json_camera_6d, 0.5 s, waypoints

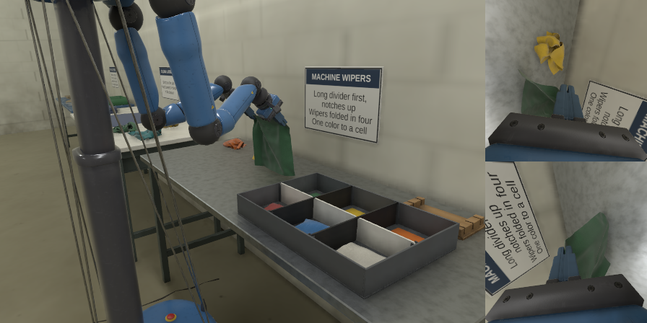R 160 -160 1419, 59 50 64, -56 82 -13, 2. L 45 -208 1601, 56 50 66, 56 -82 14, 2. Base. Camera 512, -5 -96 -29
{"right": {"position": [0.160, -0.160, 1.419], "rotation": [0.584, 0.284, -0.761, -0.562, 0.818, -0.125], "gripper": 0.002}, "left": {"position": [0.045, -0.208, 1.601], "rotation": [-0.609, -0.290, 0.738, 0.558, -0.818, 0.139], "gripper": 0.002}, "base": [0.000, 0.000, 0.000]}

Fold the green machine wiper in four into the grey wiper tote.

{"right": {"position": [0.129, -0.115, 1.411], "rotation": [0.590, 0.280, -0.757, -0.562, 0.816, -0.136], "gripper": 0.000}, "left": {"position": [0.013, -0.163, 1.594], "rotation": [-0.610, -0.290, 0.737, 0.558, -0.818, 0.140], "gripper": 0.000}, "base": [0.000, 0.000, 0.000]}
